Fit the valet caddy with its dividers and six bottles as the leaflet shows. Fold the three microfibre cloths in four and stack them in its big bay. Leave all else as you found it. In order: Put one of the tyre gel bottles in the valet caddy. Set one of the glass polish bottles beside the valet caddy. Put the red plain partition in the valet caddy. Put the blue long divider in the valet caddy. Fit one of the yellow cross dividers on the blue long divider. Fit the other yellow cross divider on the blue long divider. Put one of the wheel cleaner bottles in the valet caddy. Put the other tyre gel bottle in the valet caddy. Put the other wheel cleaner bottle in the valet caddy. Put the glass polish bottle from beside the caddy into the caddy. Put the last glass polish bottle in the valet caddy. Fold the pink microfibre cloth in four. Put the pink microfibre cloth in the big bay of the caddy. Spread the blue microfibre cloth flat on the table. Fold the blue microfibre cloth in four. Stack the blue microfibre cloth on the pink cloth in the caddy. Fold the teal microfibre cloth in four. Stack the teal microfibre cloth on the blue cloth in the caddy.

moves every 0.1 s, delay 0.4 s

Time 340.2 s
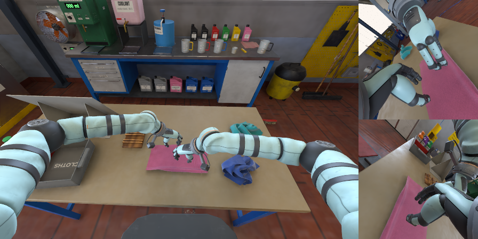C546 R500642324500600500405500531038t512514604i518565605m503565605e591585296 L489642344499600500403499476038t512486605i518436605m503435605e408574304 E500545

R496522498500494500500 L504523502501506499500
R499520498 L501522499501502500500
R500516499 L500517498
R501512499 L500511498
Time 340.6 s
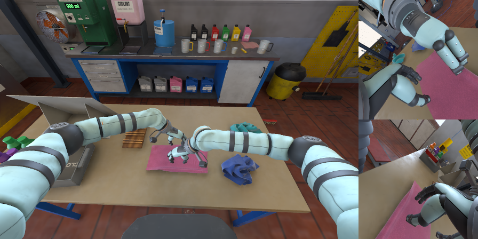C546 R495647324500600500400500510039t512514604i518565605m503566605e585585299 L494646347499600499400499499039t512486605i518435605m503435605e418580306 E500545

R500505498 L500506498
L499501499
R500499499
hold
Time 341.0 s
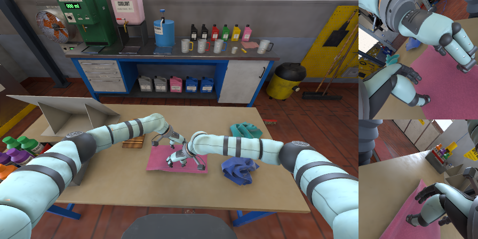C546 R494656324500600500400500504040t512514604i518566605m503566605e581590298 L495656348500600500400500505039t512486605i518435605m503435605e423587304 E500545

L500498499
hold
hold
R500500499 L500500499
R500501499 L500501499
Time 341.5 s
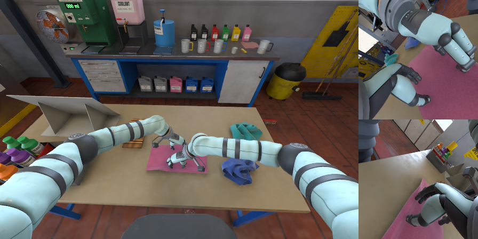C546 R494658324500600500400500504040t512513604i518566605m503566605e581591298 L495658348500600500400500504039t512486605i518435605m503435605e424588303 E500545

R500502499 L500501499
R500502499 L500501499
R500502499 L500501499
R500502499 L500501498
R500501499
R500501499 L500499499
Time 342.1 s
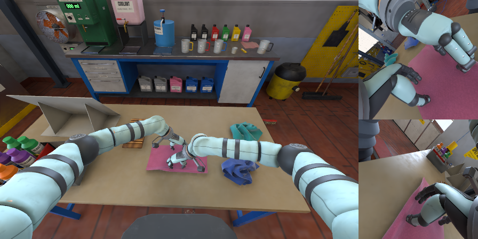C546 R494659324500600500400500504040t512513604i518566605m503566605e580592297 L495659348500600500400500505039t512486605i518435605m503435605e425588303 E500545

R500502499 L499500499
R500502499
R500501499 L500500499
R500502498t501502500i500497500m500498500 L500501499t501498500i500502500m500502500
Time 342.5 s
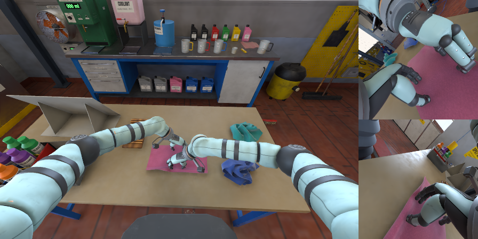C546 R494660324500600500400500504040t512513604i518566605m503566605e580593297 L495660348500600500400500504039t512486605i518435605m503435605e425589303 E500545

Rt501510499i500493499m500497499 L500501499t501494499i499503500
R500501499t502521496i500487498m500493499 Lt500498500i500501500
Rt503528492i500482496m500491498 L500500499t500494499i500503500m500502499
R500501499t502517495i500488497 L499501499t501490498i500506499m500504499
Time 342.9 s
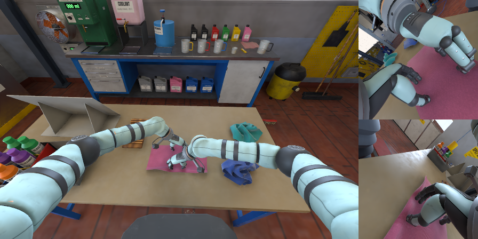C546 R494661324500600500400500504039t512514604i518566605m503566605e580593297 L495661348500600500400500504039t512486605i518435605m503435605e425589303 E500545

Rt500504499i500495499m500495500 Lm500504499
R500501499t499496502i500500501m500498501 Lt500495499m500503500
Rt499494503i500502501 L500501499i500501500
Rt499494503i500503502 Lt499502501i500500501
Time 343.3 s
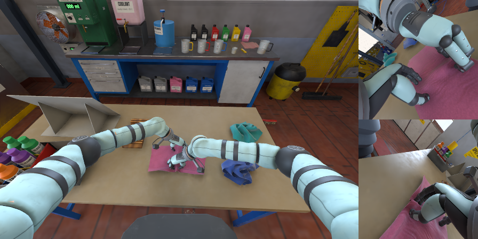C546 R494662324500600500400500504013t514531601i518554603m503559604e580593297 L495661348500600500400500504033t513483604i518437605m503437605e426590303 E500545

R500502499t499494502m500500501 Lt499503501i500499501m500500501
Rt499495502
Rt499494502i500505502m500502502 Lt500503501i500498501
Rt499490502i500508502m500505502 Lt500504501i500497501m500499501
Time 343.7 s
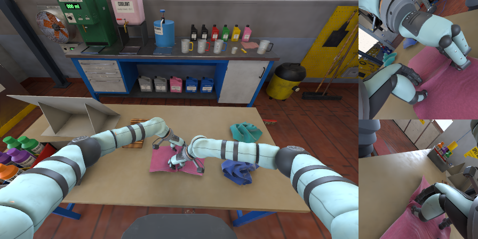C546 R494662324500600500400500505008t514532602i518551603m503555603e580594297 L495661348500600500400500504021t513475603i518442604m504441604e426590303 E500545

R501502499t499488502i500510501m500506501 Lt500505501m500498501
Rt500488502i500510501m500507501 Lt499505501
Rt500489501i500509501m500506501 Li500497500
R500502499t500490501i500507501 Lt499505500i500496500
Rt500491501m500503501 Lt499505500
Rt500498501i500500501m500499501 L499501500t499501500i500500501m500501500
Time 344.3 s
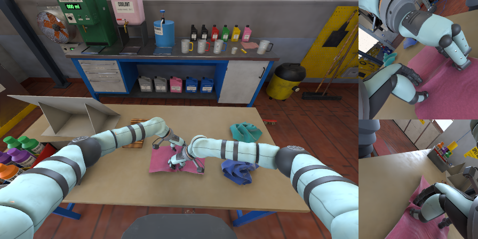C546 R494661324500600500400500505017t513526603i518554605m503556605e580593297 L495661348500600500400500504024t513478604i518442605m504441605e426590303 E500545

Rt501509499i500495500m500498500 Lt500492499i500505500m500502500
Rt502521494i500488497m500494498 Lt501479495i500512497m500506498
Rt503531489i500481494m501490497 L500501499t503470489i499519493m500510497
Rt503527489i499482494m501490497 Lt503473488i499518493m500510497
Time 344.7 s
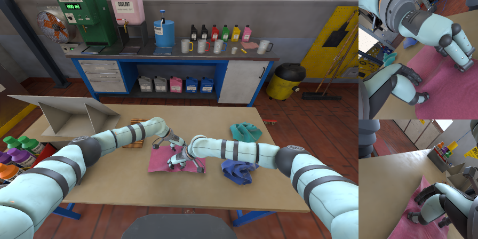C546 R494661324500600500400500505030t513518604i518561605m503561605e580593297 L495661348500600500400500504028t513481604i518440605m504441605e426590303 E500545

Rt502517493 Lt502485493i500511496
Rt501512495i499491497m500494499 L500499499t501491497i500507498m500503500
R500501498t500507498i500494499m500496500 L500500499t500496500i500505500m500501501
R500502499t500503499i500496499 L500501499t500500501i500503500
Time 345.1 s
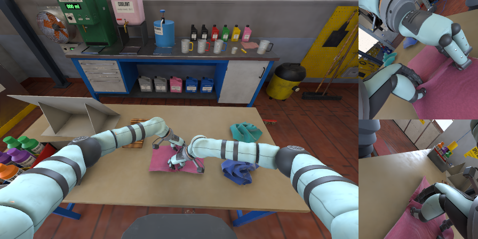C546 R494662324500600500400500505006t514535600i518550603m503555603e580594297 L495662348500600500400500504003t514464600i517451603m504446603e426590303 E500545

Rt500500501i500498500m500498501 Lt500502501i500502500m500500501
Rt499500501i500499500 Lt500502501i500501500
Rt499498501i500500501 Lt499503501i500499501
Rt499493502i501502501m500500501 Lt499507503i500497502m500499502
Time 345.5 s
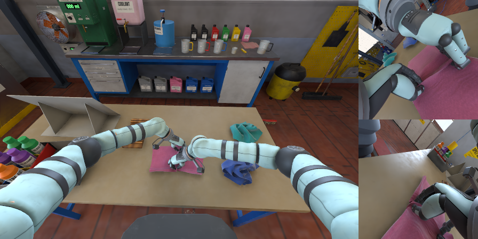C546 R494662324500600500400500505003t514536601i517549604m503553603e580594297 L495662348500600500400500504000t514463601i517451603m503450603e426590303 E500545

Rt499498501m500501501 Lt500500501i500499501m500499501
Rt500508498i500497499m500498500 Lt501491498i500504499m500502500
Rt501516493i499491496m500495498 L499502499t501488496i500506498m500503499
Rt502521490i499487495m500493498 Lt501488495i500507497m500504499
Rt504528484i499482491m501491496 Lt502482491i499512495m500506498
